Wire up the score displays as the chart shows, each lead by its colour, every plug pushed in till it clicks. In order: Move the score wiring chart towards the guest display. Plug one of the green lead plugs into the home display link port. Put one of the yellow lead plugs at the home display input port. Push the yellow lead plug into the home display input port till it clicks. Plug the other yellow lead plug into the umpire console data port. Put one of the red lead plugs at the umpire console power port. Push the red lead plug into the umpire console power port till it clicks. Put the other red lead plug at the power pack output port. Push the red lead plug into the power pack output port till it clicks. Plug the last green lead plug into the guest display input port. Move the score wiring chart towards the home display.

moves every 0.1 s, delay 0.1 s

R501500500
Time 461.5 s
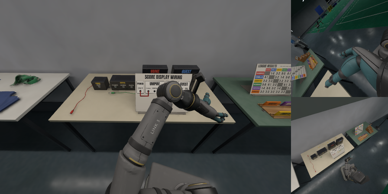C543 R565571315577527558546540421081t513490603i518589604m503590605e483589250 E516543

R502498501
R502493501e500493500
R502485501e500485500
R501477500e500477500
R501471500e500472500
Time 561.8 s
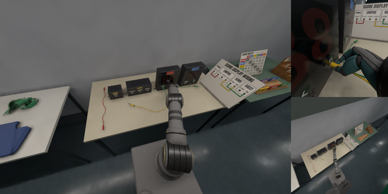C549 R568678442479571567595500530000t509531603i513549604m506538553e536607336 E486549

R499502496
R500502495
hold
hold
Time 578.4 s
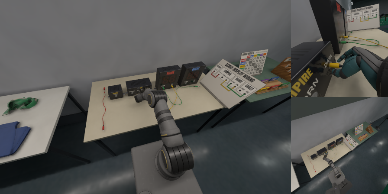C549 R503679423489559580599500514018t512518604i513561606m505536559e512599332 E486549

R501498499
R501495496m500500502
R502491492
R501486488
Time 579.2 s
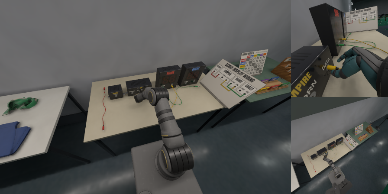C549 R503672417489559580599500514018t512518604i513561606m505536562e512588329 E486549

R466468472501498501500
R456468470
R449470469501498500500
R449473469
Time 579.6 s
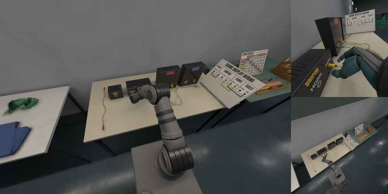C549 R491662407486558580599501516018t512518604i513561606m505536562e509580323 E486549

R453477472500498499500
R461482477
R471486483
R482491490
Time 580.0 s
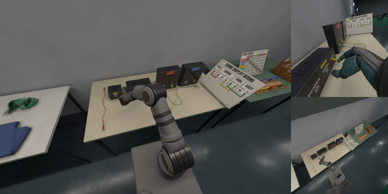C549 R476654398485558580598500518018t512518604i513561606m505536562e504577320 E486549

R491495495
hold
hold
hold
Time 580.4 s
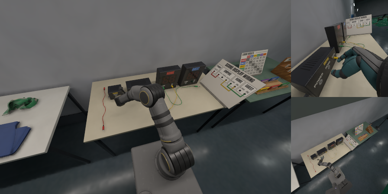C549 R473653396485558580598500518018t512518604i513561606m505536562e503577319 E486549

hold
hold
hold
R502500500
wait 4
B502501500
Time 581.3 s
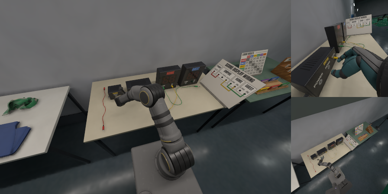C549 R473653396485558580598500518018t512518604i513561606m505536562e503577319 E486549

B509505500
B519512501
B530519501
B540524501
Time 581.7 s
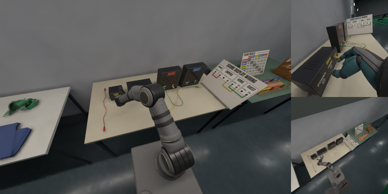C549 R473653397485558580598500518018t512518604i513561606m505536562e503577319 E486549

B548528502
B554532502
B559535502
R500500501 B561537502
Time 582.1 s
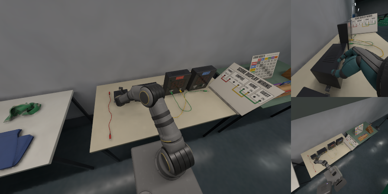C549 R473653396485558580598500518018t512518604i513561606m505536562e503577319 E486549

B561537502
B559536502
B556533502
B551530502
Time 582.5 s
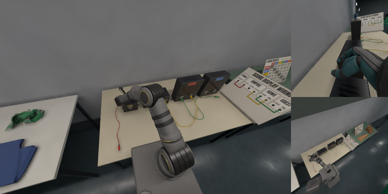C549 R473653396485558580598500518018t512518604i513561606m505536562e503577319 E486549

B543525501
B534520501
B523514501
B513508500
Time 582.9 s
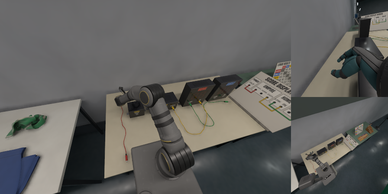C549 R473653396485558580598500518018t512518604i513561606m505536562e504577318 E486549

hold
hold
hold
hold
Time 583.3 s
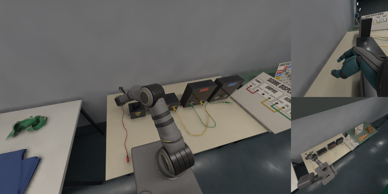C549 R473653397485558580598500518018t512518604i513561606m505536562e503577319 E486549

hold
hold
R489503497499500500500
R476507493498501500500
R461513487497501500500
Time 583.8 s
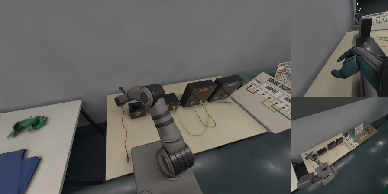C549 R471653396485558580598500518018t512518604i513561606m505536562e501578319 E486549

R453517483497501501500
R449523479497500501500
R448527475499499500500
R454534472500498500500
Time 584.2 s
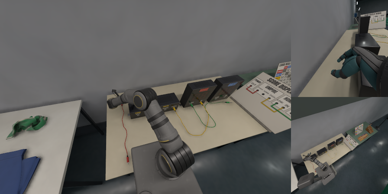C549 R456659390486561578599501517018t512518604i513561606m505536562e492588319 E486549

R463539470502497500500
R476541472503496500500
R486540475504496500500
R494533481
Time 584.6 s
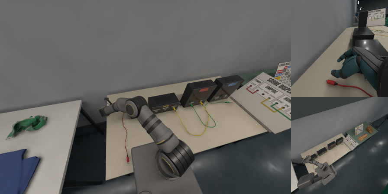C549 R444672381484560579598500520018t512518604i513561606m505536562e484598316 E486549

R499525487502498500500
R501514493
hold
hold
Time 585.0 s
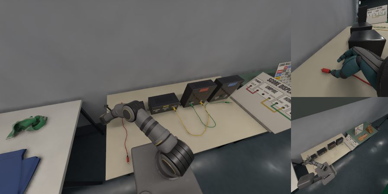C549 R443680377482558580598500522018t512518604i513561606m505536562e482602315 E486549

R501500500
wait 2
R499503507500499501500
R497507513
R495512520500498500500
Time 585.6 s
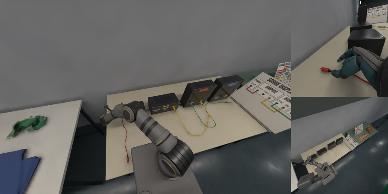C549 R443680378482558580597500523018t512518604i513561606m505536562e481604316 E486549

R495514521500498500500
R495514519
R497512516
R498510512
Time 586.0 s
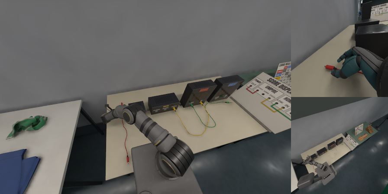C549 R441685384480558579597500524018t512518604i513561606m505536562e481611316 E486549

R498508510
R499506507
R499504505
R500502503
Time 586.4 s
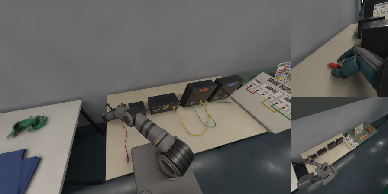C549 R440688387480558579597500524018t512518604i513561606m505536562e480615315 E486549

hold
hold
hold
Rt500504501i500494500
R501500500t500504500
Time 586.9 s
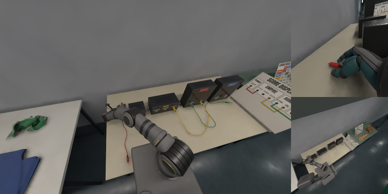C549 R440688387480557579597500524017t513518604i513560606m505536562e480616315 E486549

Rt500505500i500494500
Rt500505500i500494500
Rt499505500i500494500
Rt499504500i500493500
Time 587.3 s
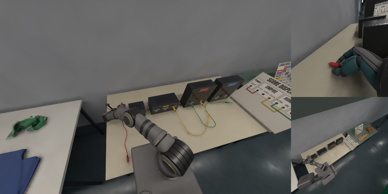C549 R440688387480557579597500524008t513524605i513552606m505536562e480616315 E486549

Rt499505500i500493500
Rt499505500i501493500
Rt500505499i501493498
Rt500511496i502487495m500500498
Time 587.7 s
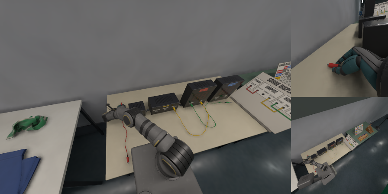C549 R440688387480557579597500524004t513526605i513548607m505536562e480616315 E486549

Rt501518493i503483492m500500497
Rt501520492i503484492
Rt501518494i503487494m500500497
Rt500510497i501491496m500500497
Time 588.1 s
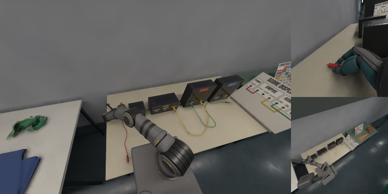C549 R440688387480557579597500524002t513527604i516548606m505536559e480616315 E486549

R501496500t500507498i498492496
R501490500m500500497
R501481501t501507498
R501474501m500500498
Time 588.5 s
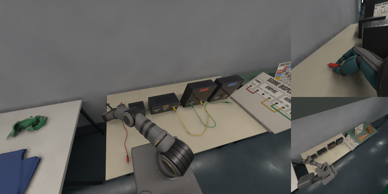C549 R440686387480557579597500525003t513526604i513548605m505537556e480614315 E486549

R501474501
R501478500t501508498i501492498m500501498
R501485500
hold
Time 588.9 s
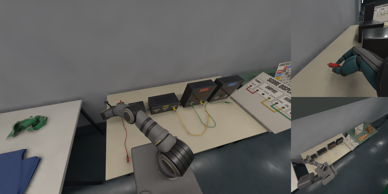C549 R440679387480557579597500525004t513526604i513548606m505537554e482607316 E486549

hold
hold
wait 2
R501487495
R500473490
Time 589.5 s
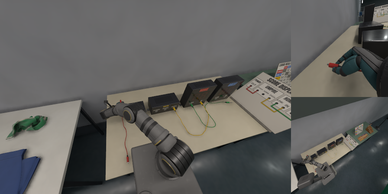C549 R440678387480557579597500524004t513526604i513548606m505537553e482606316 E486549

R499456482500501499500
R499448476
R499448472t501509498i501491497
R499453471500501500500t502511497i502489496
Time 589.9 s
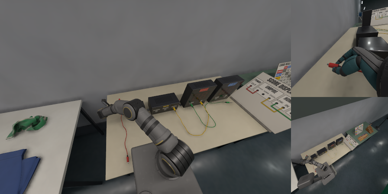C549 R440665381481558579597499524004t513526604i513548606m505537553e484593314 E486549

R499464475t501513496i502487495
R499475480500501501500t502514495i503486494
R499486489t502516494i503484493
R500493495t501511497i502490496m500500499
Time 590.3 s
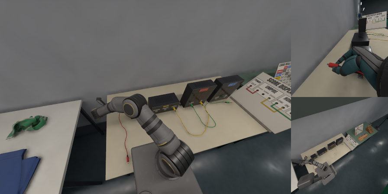C549 R439653374481557580597500523003t514527604i514548606m505537553e486585312 E486549

Rt501508498i501492497
Ri501492497
hold
hold
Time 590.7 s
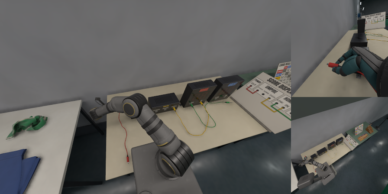C549 R439652373481557580597500523004t514526604i514548606m505538552e486585312 E486549

hold
hold
B496500500
B486502500
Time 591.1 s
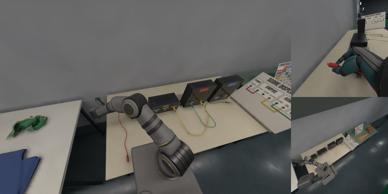C549 R439653372481557580597500523004t514526604i514548605m505537552e486585311 E486549

B470503500
B456505499
B445505499
B439506499
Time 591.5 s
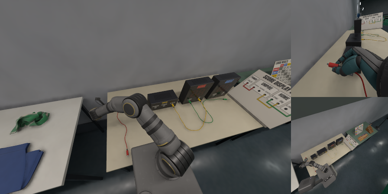C549 R439652372481557580597500523004t514526604i514548605m505537552e486585311 E486549

R501500500 B439506500
B444506500
B454505500
B468503499
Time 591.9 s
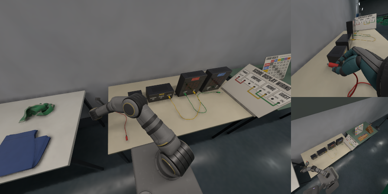C549 R439652373481557580597500523004t514526604i514548605m505537552e486585312 E486549

B485501499
hold
hold
hold
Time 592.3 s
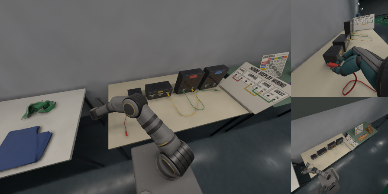C549 R439653373481557580597500523004t514526604i514548605m505537552e486585311 E486549

hold
hold
hold
hold
R514500499
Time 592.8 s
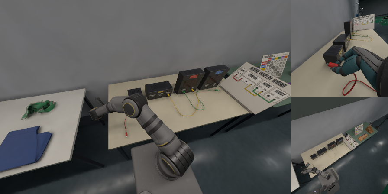C549 R439653373481557580597500523004t514526604i514548605m505537552e486585312 E486549

R529500497500501500500
R547501497
R558502497500501499500
R566505499t501511497i501491497
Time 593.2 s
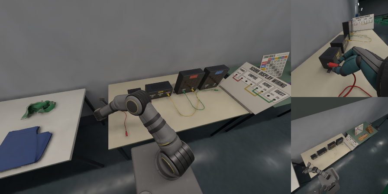C549 R450653372481557580597500523004t514526604i514548605m505537552e492578312 E486549

R570508502t502512496i502489496
R572513508t502514495i502487495
R571517513t502515495i502485494
R569521518t501516494i502483493
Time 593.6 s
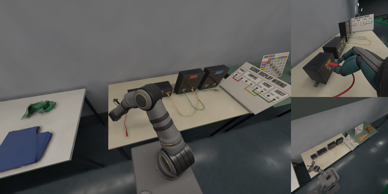C549 R473657374482557580597499523003t514527604i513548605m505537552e501571313 E486549

R566524522498500500500t501511497i502489496
R564527525t500507498i501492498
R562529528498500499500
R560531529t501509497i502490496
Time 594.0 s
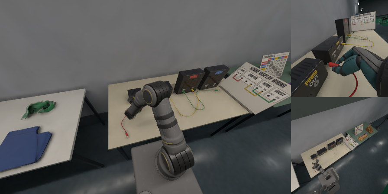C549 R494665381482558579597499523004t514527604i513549606m505537552e508571317 E486549

R558531529t500511496i502487495
R552529526499499500500t501513496i503486495e522519521
R545525522498499501500t501515495i503485494e521518518
R534519516t501517494i503483493e516513513
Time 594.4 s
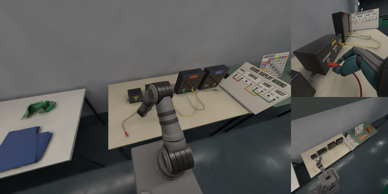C549 R511675390482559578597499523003t515527604i515548606m505537552e514577323 E486549

R523513511i502482492
R513507506
Rt502512497i500487495
Rt501507498i501492497
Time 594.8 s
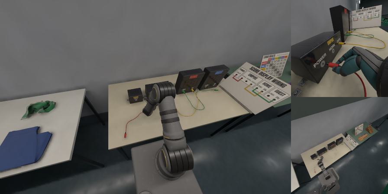C549 R517679393481560578597500523003t514527604i513548606m505537552e517580326 E486549

Rt501508498
hold
hold
hold
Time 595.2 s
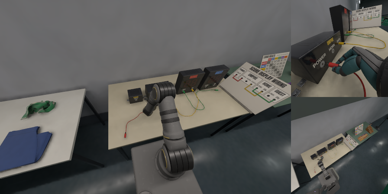C549 R517679393481560578597500524004t514526604i513548605m505537552e517580326 E486549

hold
R499500501
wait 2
R500499500
hold
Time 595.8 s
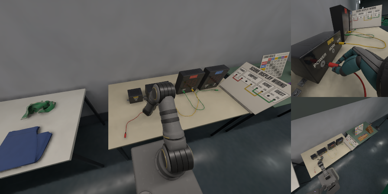C549 R517678393481560578597500524004t514526604i513548605m505537552e516580326 E486549

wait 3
R500500503498500500500
R499501507497500499500
R498501510496500499500
R497501510496500499500
